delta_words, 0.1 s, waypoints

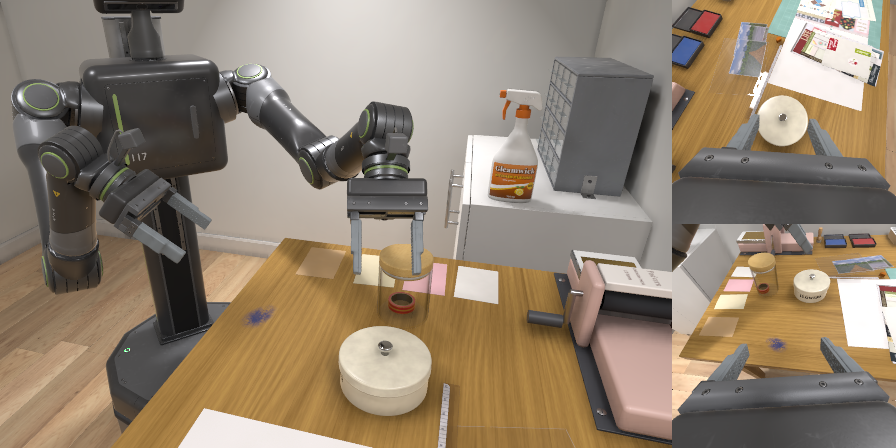R -231 328 651, 78 62 -8, -10 0 -100, 104. L 69 325 552, -2 77 -64, -100 1 4, 70. Camera 498, 0 43 90, 100 0 0

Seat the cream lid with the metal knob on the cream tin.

done
